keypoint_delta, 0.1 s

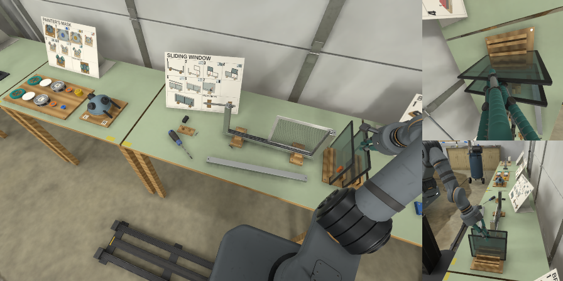R 615 683 448, 17 89 42, 22 38 -90, 10. Base. Camera 880, 0 82 57, 100 0 0

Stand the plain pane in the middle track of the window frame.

R500488500502504493498496511 B500500500
